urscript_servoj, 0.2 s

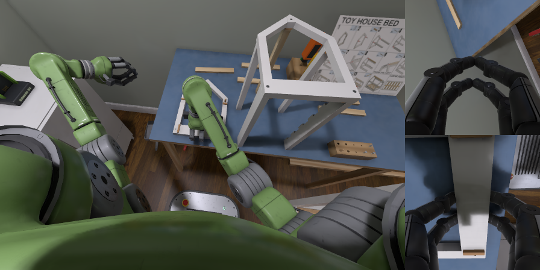R joints -39 -8 63 63 73 -162 -68, 408 66 18, -1 -1 -100, -100 1 1, 37, tips 19 -26 145, 18 27 146, -18 27 145, -18 -26 146. L joints 42 -5 77 40 95 -118 -27, 578 367 152, 63 -53 -57, -44 37 -82, 0, tips 18 9 146, 18 -4 147, -18 -5 146, -18 7 146. Torso joints 572. Base. Camera 95 10 638, 43 6 -90, 13 -99 0
servoj([-0.6790, -0.1477, 1.0949, 1.0994, 1.2691, -2.8351, -1.1861]) # right
rq_move(180) # right
set_thumb([0.019, -0.026, 0.145]) # right
set_index([0.018, 0.027, 0.146]) # right
set_middle([-0.018, 0.027, 0.145]) # right
set_ring([-0.018, -0.026, 0.146]) # right
servoj([0.7255, -0.0897, 1.3491, 0.7046, 1.6499, -2.0632, -0.4722]) # left
rq_move(255) # left
set_thumb([0.018, 0.009, 0.146]) # left
set_index([0.018, -0.004, 0.147]) # left
set_middle([-0.018, -0.005, 0.146]) # left
set_ring([-0.018, 0.007, 0.146]) # left
set_torso([0.572])
set_base([0.000, 0.000, 0.0000])

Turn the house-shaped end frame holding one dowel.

servoj([-0.6817, -0.1490, 1.0799, 1.1201, 1.2569, -2.8256, -1.1931]) # right
rq_move(210) # right
set_thumb([0.019, 0.013, 0.124]) # right
set_index([0.018, -0.028, 0.109]) # right
set_middle([-0.018, -0.027, 0.110]) # right
set_ring([-0.018, 0.027, 0.110]) # right
set_thumb([0.018, 0.008, 0.145]) # left
set_index([0.018, 0.000, 0.144]) # left
set_middle([-0.018, -0.002, 0.145]) # left
set_ring([-0.018, 0.004, 0.145]) # left
set_base([0.000, 0.000, 0.0003])
